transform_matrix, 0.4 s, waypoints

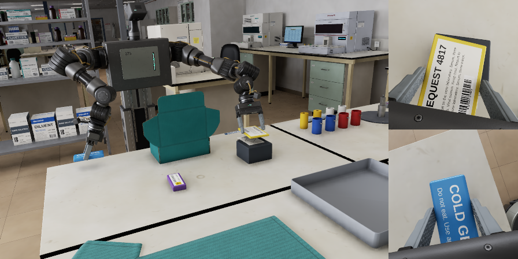R 521 -377 63, -4 -43 -90, -100 7 0, 58. L 757 341 121, 47 -5 -88, -12 -99 -1, 89. Base. Camera 1954 -398 587, -89 34 -31, 37 93 -6
right matrix: -0.066 -0.997 -0.037 0.521 -0.899 0.075 -0.432 -0.377 0.434 0.005 -0.901 0.063; gripper: 0.058
left matrix: 0.876 -0.124 0.465 0.757 -0.113 -0.992 -0.052 0.341 0.468 -0.007 -0.884 0.121; gripper: 0.089
base: 0.000 0.000 0.000

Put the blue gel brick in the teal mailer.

right matrix: 0.346 -0.924 0.163 0.537 -0.833 -0.383 -0.400 -0.250 0.432 0.003 -0.902 0.105; gripper: 0.054
left matrix: 0.875 -0.124 0.467 0.757 -0.113 -0.992 -0.052 0.341 0.470 -0.007 -0.883 0.121; gripper: 0.085
